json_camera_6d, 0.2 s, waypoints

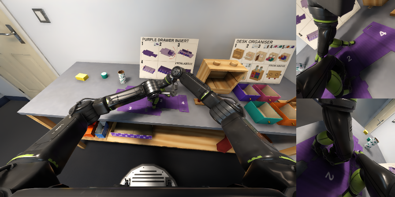R 60 -17 698, -2 67 74, -99 -13 8, 96, tips 14 -37 104, 21 130 107, 3 132 107, -12 131 104, -31 125 83. L 43 45 640, -2 78 63, -15 62 -77, 0, tips 17 -26 109, 19 -31 83, 6 -43 74, -10 -40 67, -21 -39 60. Base. Head 0 48. Camera 499, 0 -67 -74
{"right": {"position": [0.060, -0.017, 0.698], "rotation": [-0.147, 0.734, -0.663, -0.989, -0.126, 0.080], "gripper": 0.096, "thumb": [0.014, -0.037, 0.104], "index": [0.021, 0.130, 0.107], "middle": [0.003, 0.132, 0.107], "ring": [-0.012, 0.131, 0.104], "little": [-0.031, 0.125, 0.083]}, "left": {"position": [0.043, 0.045, 0.640], "rotation": [0.988, 0.110, -0.106, -0.151, 0.616, -0.773], "gripper": 0.000, "thumb": [0.017, -0.026, 0.109], "index": [0.019, -0.031, 0.083], "middle": [0.006, -0.043, 0.074], "ring": [-0.010, -0.040, 0.067], "little": [-0.021, -0.039, 0.060]}, "base": [0.000, 0.000, 0.000], "head": [-0.001, 0.838]}

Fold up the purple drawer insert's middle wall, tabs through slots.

{"right": {"position": [0.061, -0.001, 0.711], "rotation": [-0.143, 0.722, -0.677, -0.989, -0.134, 0.066], "gripper": 0.096, "thumb": [0.015, -0.034, 0.110], "index": [0.021, 0.130, 0.107], "middle": [0.004, 0.128, 0.110], "ring": [-0.013, 0.130, 0.105], "little": [-0.031, 0.125, 0.083]}, "left": {"position": [0.042, 0.038, 0.647], "rotation": [0.990, 0.101, -0.103, -0.144, 0.667, -0.731], "gripper": 0.000, "thumb": [0.017, -0.030, 0.106], "index": [0.019, -0.031, 0.083], "middle": [0.006, -0.044, 0.074], "ring": [-0.010, -0.039, 0.066], "little": [-0.021, -0.039, 0.060]}, "base": [0.000, 0.000, 0.000], "head": [-0.001, 0.838]}
